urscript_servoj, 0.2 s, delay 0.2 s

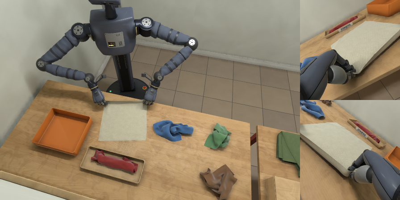R joints 54 58 -92 129 9 -51 88, 435 -122 24, 10 27 -96, 97 19 16, 0, tips 6 47 123, 18 46 124, 6 46 63, -10 42 56, -22 42 51. L joints 73 64 -108 120 25 -27 73, 461 165 27, 3 -28 -96, -91 39 -15, 0, tips 15 -41 125, 23 -52 126, 4 -47 125, -12 -47 122, -27 -49 109. Torso joints 681. Base. Camera 1193 130 1219, -53 5 -85, 11 99 -1
servoj([0.9430, 1.0151, -1.6024, 2.2513, 0.1559, -0.8987, 1.5414]) # right
rq_move(255) # right
set_thumb([0.006, 0.047, 0.123]) # right
set_index([0.018, 0.046, 0.124]) # right
set_middle([0.006, 0.046, 0.063]) # right
set_ring([-0.010, 0.042, 0.056]) # right
set_little([-0.022, 0.042, 0.051]) # right
servoj([1.2707, 1.1245, -1.8776, 2.1016, 0.4340, -0.4718, 1.2724]) # left
rq_move(255) # left
set_thumb([0.015, -0.041, 0.125]) # left
set_index([0.023, -0.052, 0.126]) # left
set_middle([0.004, -0.047, 0.125]) # left
set_ring([-0.012, -0.047, 0.122]) # left
set_little([-0.027, -0.049, 0.109]) # left
set_torso([0.681])
set_base([0.000, 0.000, 0.0000])

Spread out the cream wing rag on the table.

servoj([0.9333, 1.0170, -1.6036, 2.2579, 0.1453, -0.9035, 1.5452]) # right
set_thumb([0.016, 0.060, 0.119]) # right
set_index([0.020, 0.033, 0.119]) # right
set_middle([0.006, 0.045, 0.063]) # right
set_ring([-0.011, 0.043, 0.056]) # right
servoj([1.2536, 1.1302, -1.8710, 2.1104, 0.4142, -0.4753, 1.2819]) # left
set_thumb([0.017, -0.058, 0.119]) # left
set_index([0.020, -0.040, 0.122]) # left
set_middle([0.005, -0.043, 0.124]) # left
set_ring([-0.012, -0.048, 0.122]) # left
